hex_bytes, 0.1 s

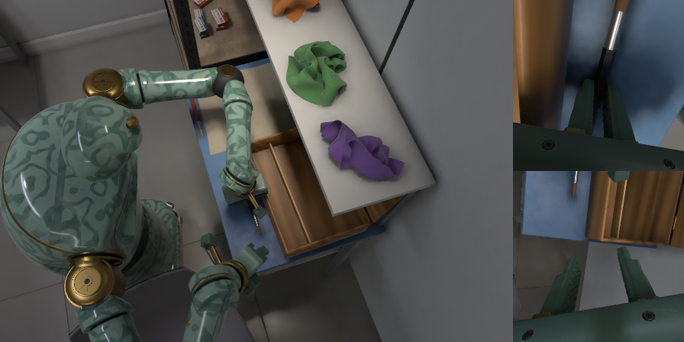R -1 940 190, 36 83 43, 60 -56 57, 41. L -20 1129 394, 10 99 3, -95 11 -30, 12. Base. Camera 1144, 0 92 40, 100 0 0

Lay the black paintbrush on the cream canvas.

800800800800800800A097FD800768800800800FFF800800800
